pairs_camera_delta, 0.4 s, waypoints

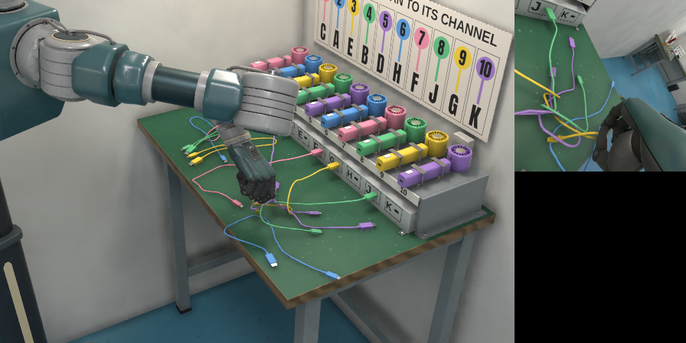R -11 68 1380, -18 89 43, 80 38 -46, 0, tips 18 46 104, 19 55 106, 7 45 63, -10 43 56, -22 42 51. Base. Camera 892, 0 -83 -55

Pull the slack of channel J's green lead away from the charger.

position x=-3 y=-2 z=+6 rotation rx=+3.9 ry=-0.6 rz=-3.6 grip=+1 thumb thumb_x=+2 thumb_y=+16 thumb_z=-11 index index_x=+3 index_y=-16 index_z=-11 middle middle_x=+0 middle_y=+0 middle_z=+0 ring ring_x=+0 ring_y=+0 ring_z=+0 little little_x=+0 little_y=+0 little_z=+0 | base forward=+0 left=+0 turn_left=+0.0
